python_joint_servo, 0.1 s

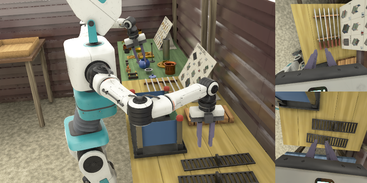R joints 76 80 -76 97 -92 92 -57, 413 -470 171, -1 0 -100, 97 -26 -1, 34. L joints 136 77 -123 124 -85 85 124, 406 341 273, 24 0 -97, 95 -20 24, 34. Torso joints 393. Base. Camera -123 -1408 920, 24 87 -43, 95 -29 -6
right.servo_j([1.333, 1.388, -1.322, 1.701, -1.606, 1.602, -1.001])
right.gripper.move(0.034)
left.servo_j([2.373, 1.336, -2.140, 2.168, -1.484, 1.483, 2.161])
left.gripper.move(0.034)
torso.move(0.393)
base.move(0.000, 0.000, 0.000)

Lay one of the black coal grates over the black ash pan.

right.servo_j([1.260, 1.322, -1.353, 1.519, -1.645, 1.488, -1.117])
